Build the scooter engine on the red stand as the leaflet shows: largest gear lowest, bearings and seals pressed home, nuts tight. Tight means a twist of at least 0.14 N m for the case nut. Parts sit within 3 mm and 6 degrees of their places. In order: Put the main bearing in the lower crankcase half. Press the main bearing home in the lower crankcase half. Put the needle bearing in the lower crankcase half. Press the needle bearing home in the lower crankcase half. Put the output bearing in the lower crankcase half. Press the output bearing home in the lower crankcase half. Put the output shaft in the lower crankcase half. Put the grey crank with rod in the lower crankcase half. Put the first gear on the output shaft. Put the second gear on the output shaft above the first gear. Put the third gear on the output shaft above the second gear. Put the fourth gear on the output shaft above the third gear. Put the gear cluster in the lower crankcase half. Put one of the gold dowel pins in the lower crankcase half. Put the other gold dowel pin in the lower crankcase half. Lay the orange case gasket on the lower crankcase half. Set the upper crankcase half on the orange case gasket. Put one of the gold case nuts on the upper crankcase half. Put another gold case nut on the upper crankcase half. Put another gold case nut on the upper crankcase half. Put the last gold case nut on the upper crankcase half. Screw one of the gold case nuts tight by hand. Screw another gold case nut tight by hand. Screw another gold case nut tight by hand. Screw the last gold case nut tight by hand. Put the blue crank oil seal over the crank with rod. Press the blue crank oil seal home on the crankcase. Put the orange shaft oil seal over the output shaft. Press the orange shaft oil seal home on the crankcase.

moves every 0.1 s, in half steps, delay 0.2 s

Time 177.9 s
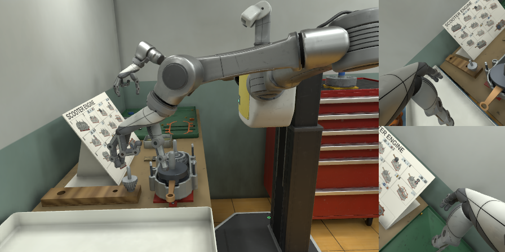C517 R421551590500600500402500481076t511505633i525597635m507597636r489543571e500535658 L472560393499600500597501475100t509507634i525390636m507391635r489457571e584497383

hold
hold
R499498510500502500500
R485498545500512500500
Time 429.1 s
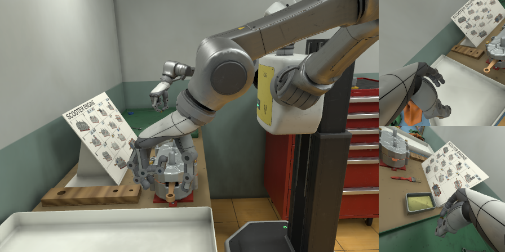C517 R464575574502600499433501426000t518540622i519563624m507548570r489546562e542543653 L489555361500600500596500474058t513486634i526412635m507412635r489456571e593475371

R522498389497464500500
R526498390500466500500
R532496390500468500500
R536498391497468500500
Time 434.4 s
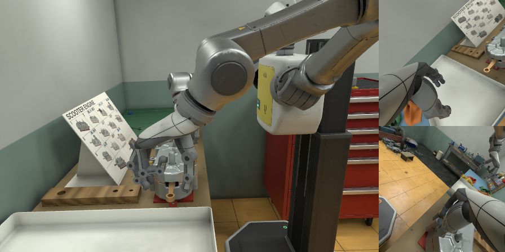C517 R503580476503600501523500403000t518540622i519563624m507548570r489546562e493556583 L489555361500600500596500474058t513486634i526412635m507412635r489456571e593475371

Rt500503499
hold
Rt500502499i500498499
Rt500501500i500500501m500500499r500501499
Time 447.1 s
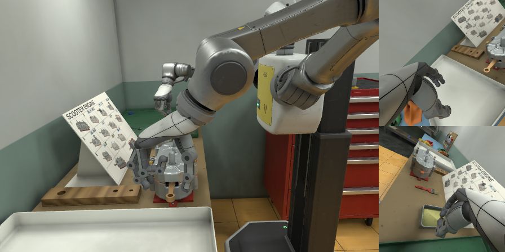C517 R471576556503600499455501410000t518539622i519562624m507548569r489546562e529547645 L489555361500600500596500474058t513486634i526412635m507412635r489456571e593475371

R494500388
R497498388
R501498389
R504500389
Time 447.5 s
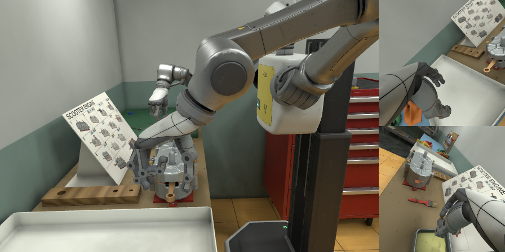C517 R468576533503600499455501411000t518539622i519562624m507548569r489546562e513552629 L489555361500600500596500474058t513486634i526412635m507412635r489456571e593475371

R506500389
R506500389t500506498
R507500392
R508500396t500506498
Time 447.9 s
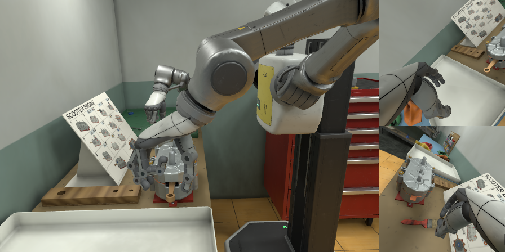C517 R468576512503600500455501411000t518539622i519562624m507548569r489546562e504554614 L489555360500600500596500474058t513486634i526412635m507412635r489456571e593475371

R509498407t500506498
R510498419t500506498
R510500434t500506498
R506500447t500506498
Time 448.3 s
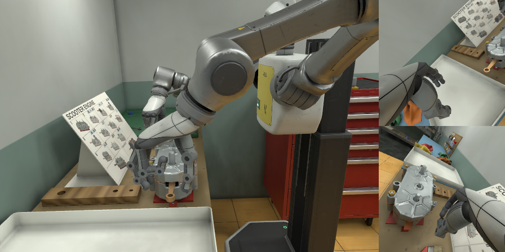C517 R470576487503600500455501411000t518539622i519562624m507548569r489546562e494554591 L489555360500600500596500474058t513486634i526412635m507412635r489456571e593475371

R504498461t500506498
R504498474t500506498
R505498488t500506498
Rt500506498
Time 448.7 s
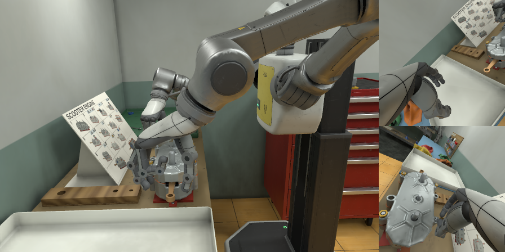C517 R470577477503600499455501411000t518539623i519562624m507548569r489546562e493554583 L489555360500600500596500474058t513486634i526412635m507412635r489456571e593475371

Rt500506498
Rt500506498
R502498501t500506498
Rt500506498
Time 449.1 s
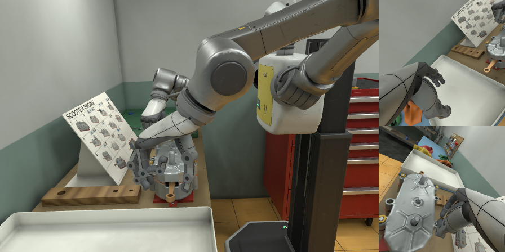C517 R471577475502600499455500411000t518539623i519562624m507548569r489546562e492554582 L489555361500600500596500474058t513486634i526412635m507412635r489456571e593475371

Rt500506498
Rt500506498
Rt500506498
Rt500506498
Rt500506498
Rt500506498
R502498504t500506498
Rt500506498
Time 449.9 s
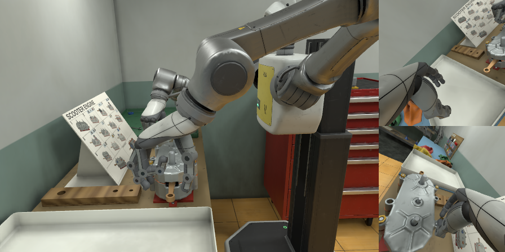C517 R471577475502600499455500411000t518539623i519562624m507548569r489546562e492554582 L489555360500600500596500474058t513486634i526412635m507412635r489456571e593475371

Rt500506498
Rt500506497
Rt500506497
Rt500506498
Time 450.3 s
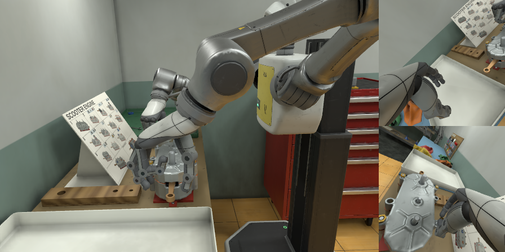C517 R471577475502600499455500411000t518539623i519562624m507548569r489546562e493554582 L489555361500600500596500474058t513486634i526412635m507412635r489456571e593475371

R503502503t500506498
R502508504t500506498
R502510504t500506498
R502510504500500497500t500506498
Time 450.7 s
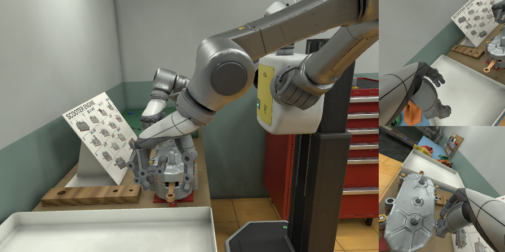C517 R471577475502600499455500411000t518539622i519562624m507548569r489546562e493554582 L489555360500600500596500474058t513486634i526412635m507412635r489456571e593475371

R503506503t499506498
R503502503500500500500t499506498
Rt499506498
R502498501t499506498
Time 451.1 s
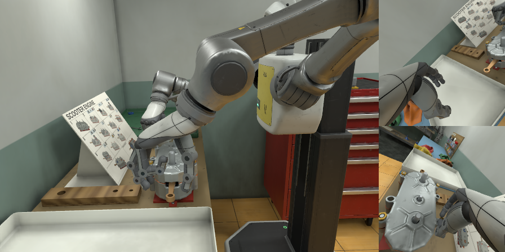C517 R471579476503600499455501411000t518539622i519562624m507548569r489546562e493556582 L489555361500600500596500474058t513486634i526412635m507412635r489456571e593475371

R502498501t499506498
Rt499506498
R503500503t499506498
R502502501t499506498
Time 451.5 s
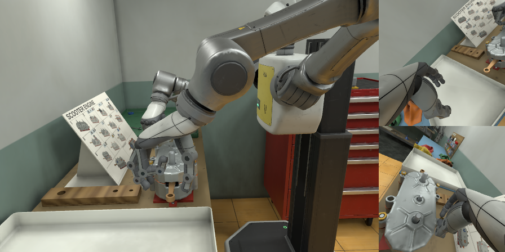C517 R471579476503600499455501411000t518539623i519562624m507548569r489546562e493556582 L489555361500600500596500474058t513486634i526412635m507412635r489456571e593475371

R502504501t499506498
Rt499506498
Rt499506498
R503500503t499506498
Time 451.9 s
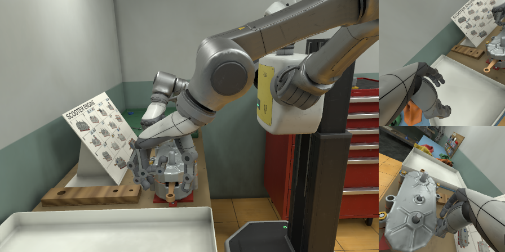C517 R471580476503600499455501411000t518539623i519562624m507548569r489546562e493556582 L489555360500600500596500474058t513486634i526412635m507412635r489456571e593475371

Rt499506498
R502502501t499506498
R502502501t499506498
Rt499506498
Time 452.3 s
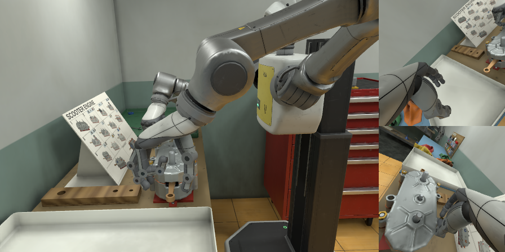C517 R471580476503600499455500411000t518539623i519562624m507548569r489546562e493557583 L489555360500600500596500474058t513486634i526412635m507412635r489456571e593475371

Rt499506497
Rt499506497
Rt499506497
Rt499506498
R502498501t499503499i500497499
Rt500501500i500500501
Rt500499500i500501500
hold
Rt500498500i500502500
Rt499496500i499504500m500499504r500499503
Rt499495500i499506500m500499506r500499505
Rm500500507r500499506
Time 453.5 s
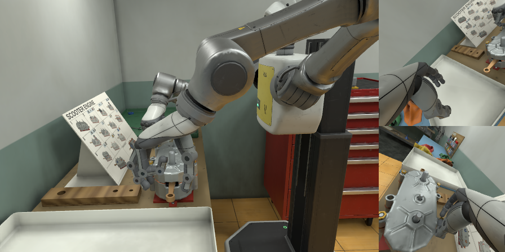C517 R471581475503600499455501411002t517537622i519563624m507548569r489546562e493557582 L489555360500600500596500474058t513486634i526412635m507412635r489456571e593475371

Rm500500502r500499505
Rm499500502r500499504
R503488503m499500502
R503468503
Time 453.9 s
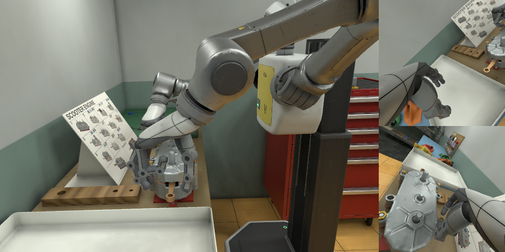C517 R471581475503600499455501411009t517533622i518569624m507548576r489544569e493557582 L489555361500600500596500474058t513486634i526412635m507412635r489456571e593475371

R503448503500500503500m500500502
R503438503502500504500m500500502
R503438503502500504500m500500502
R502446501
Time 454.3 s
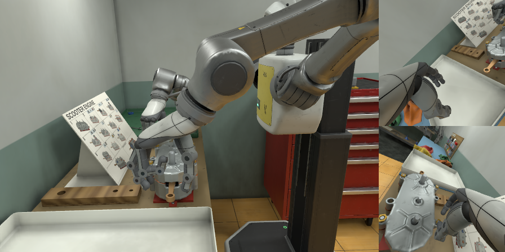C517 R471575476502600499455500410009t517533622i518569624m506547578r489544571e492553582 L489555361500600500596500474058t513486634i526412635m507412635r489456571e593475371

R502462501500500503500
hold
R503494503
hold
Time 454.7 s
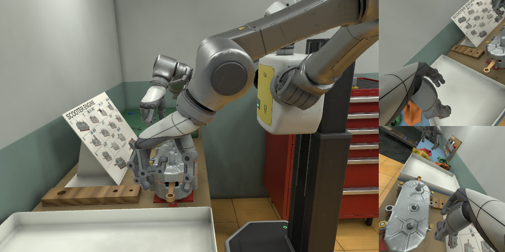C517 R471564475500600500455500411009t517533622i518569624m506547580r489544571e490546581 L489555360500600500596500474058t513486634i526412635m507412635r489456571e593475371

hold
B498502500
B493510500
B486521500
B479532500
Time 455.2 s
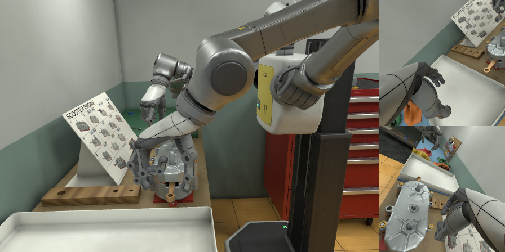C517 R471564476500600500455500410009t517533622i518569624m506547580r489544571e490546580 L489555360500600500596500474058t513486634i526412635m507412635r489456571e593475371

B473540500
B468547499
B465552499
B464554500
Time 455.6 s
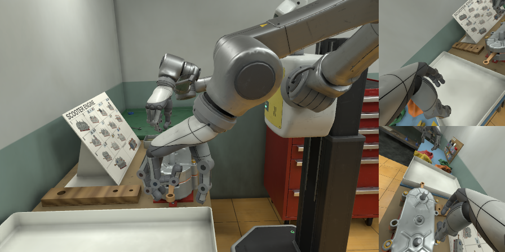C517 R481564461500600500455500410009t517533622i518569624m506547580r489544571e502546563 L499555346500600500596500474058t513486634i526412635m507412635r489456571e604475354

B464554500
B465551500
B469546500
B474539500
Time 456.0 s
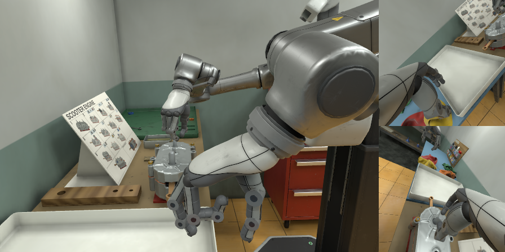C517 R496564438500600500455500411009t517533622i518569624m506547580r489544571e517546541 L513555323500600500596500473058t513486634i526412635m507412635r489456571e619475331

B480530500
B487519500
hold
hold
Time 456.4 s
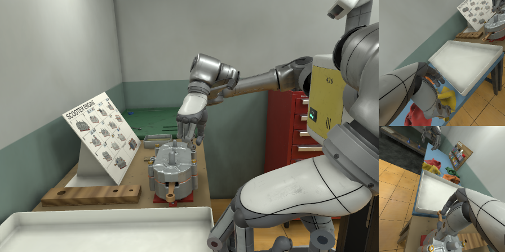C517 R505564424499600500455500411009t517533622i518569624m506547580r489544571e524546530 L523555309500600500596500473058t513486634i526412635m507412635r489456571e626475320

hold
hold
hold
R505498497
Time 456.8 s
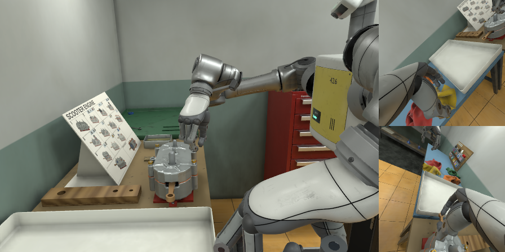C517 R505564423500600500455500411009t517533622i518569624m506547580r489544571e525546528 L523555308500600500596500473058t513486634i526412635m507412635r489456571e628475318

hold
hold
hold
hold
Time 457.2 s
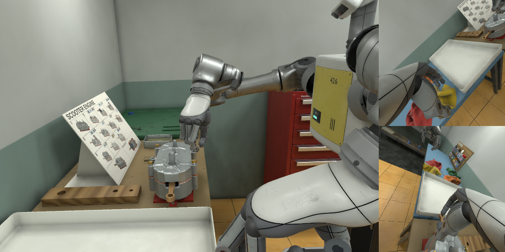C517 R506564422500600500455500411009t517533622i518569624m506547580r489544571e525546527 L524555307500600500596500473058t513486634i526412635m507412635r489456571e628475318

hold
Li499499500m499501500
Lt499505501i497493501m499511497
Lt498514501i495484501m498532478
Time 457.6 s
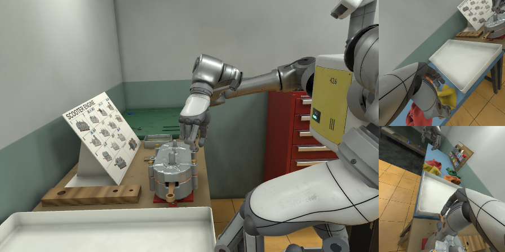C517 R506564422500600500455500411009t517533622i518569624m506547580r489544571e525546527 L524555307500600500596500473058t513486634i526412635m507412635r489456571e628475318

Lt497520500i493480499m499537458
Lt497517498i493485497m501524454
Li496493498m501508471
Lm501501489
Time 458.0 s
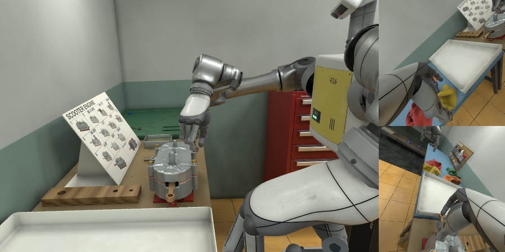C517 R506564422500600500455500411009t517533622i518569624m506547580r489544571e525546527 L524555307500600500596500473064t510501635i521395636m505445611r489456571e628475318

Lm501501496
hold
Lm500500499
hold
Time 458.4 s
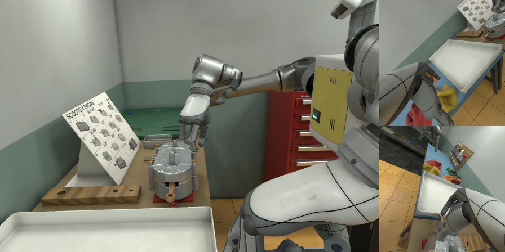C517 R506564422500600500455500411009t517533622i518569624m506547580r489544571e525546527 L524555307500600500596500473073t509510633i517388634m507453581r489456571e628475318

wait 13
Le505522486
Le513536476
Le513540476
Le509534481
Le507534482
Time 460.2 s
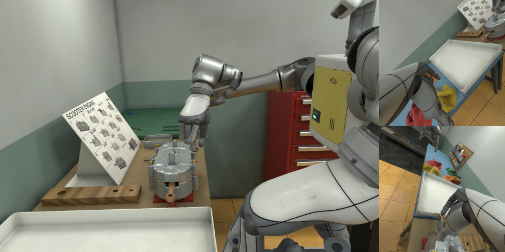C517 R506564422500600500455500411009t517533622i518569624m506547580r489544571e525546527 L524555307500600500596500473073t509510633i517388634m507453581r489456571e630480315

Le506534481
Le506532484
Le502530486
Le503530487
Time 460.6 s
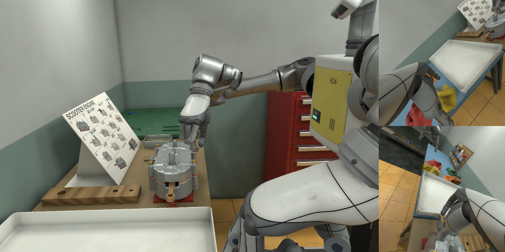C517 R506564422500600500455500411009t517533622i518569624m506547580r489544571e525546527 L524555307500600500596500473073t509510633i517388634m507453581r489456571e633486311

Le501530487
Le502528489
Le499528489
Le499528489
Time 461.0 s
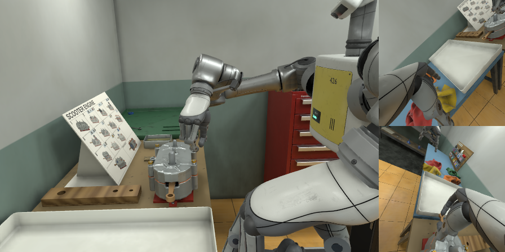C517 R506564422500600500455500411009t517533622i518569624m506547580r489544571e525546527 L524555307500600500596500473073t509510633i517388634m507453581r489456571e634491310

Le498528490
Le497526492
Le497528492
Le497528492
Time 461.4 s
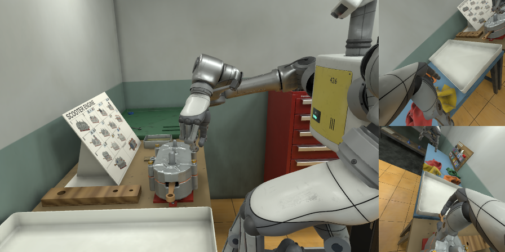C517 R506564422500600500455500411009t517533622i518569624m506547580r489544571e525546527 L524555307500600500596500473073t509510633i517388634m507453581r489456571e635498307

Le497528492
Le498528493
Le495530493
Le495534493
